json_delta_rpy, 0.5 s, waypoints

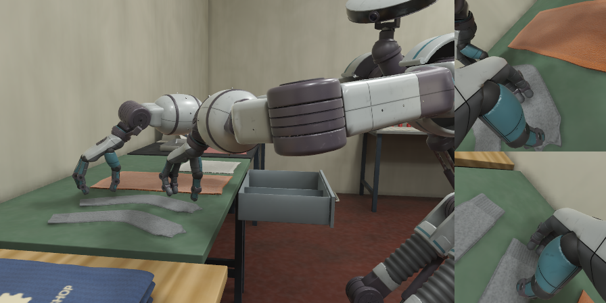R 987 -131 849, 0 -1 -100, 96 26 0, 60, tips 21 18 153, 30 98 155, 6 99 154. L 721 -59 851, 3 -3 -100, -76 65 -4, 64, tips 22 -16 153, 30 -101 155, 6 -100 154. Base. Camera 656 1049 1149, -6 -99 -16, -100 6 1

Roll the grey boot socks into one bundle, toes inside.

{"right": {"position": {"x": 4.0, "y": -0.2, "z": -16.0}, "rotation": {"roll": 0.0, "pitch": 0.0, "yaw": -0.8}, "grip": 0.50, "thumb": {"thumb_x": 0.1, "thumb_y": 0.2, "thumb_z": 0.0}, "index": {"index_x": 0.0, "index_y": -0.2, "index_z": 0.0}, "middle": {"middle_x": 0.0, "middle_y": -0.1, "middle_z": 0.0}}, "left": {"position": {"x": 4.0, "y": -0.2, "z": -16.0}, "rotation": {"roll": -0.1, "pitch": -0.2, "yaw": 0.0}, "grip": 0.42, "thumb": {"thumb_x": -0.1, "thumb_y": -6.6, "thumb_z": -0.5}, "index": {"index_x": 0.0, "index_y": 6.5, "index_z": -0.5}, "middle": {"middle_x": 0.0, "middle_y": 3.4, "middle_z": -0.5}}, "base": {"forward": 0.0, "left": 0.2, "turn_left": 0.0}}
